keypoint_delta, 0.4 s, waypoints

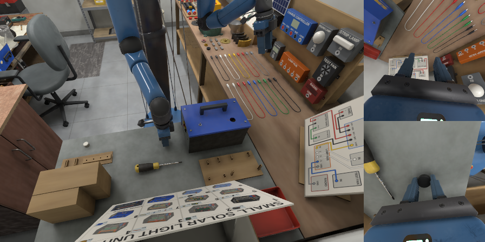R -87 699 470, 0 100 0, -20 0 98, 32. L 374 410 775, 27 93 -26, 70 0 71, 50. Base. Camera 726, -1 76 64, 100 1 0

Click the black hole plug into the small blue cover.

R520392501498501511502501491 L500500500 B500500500
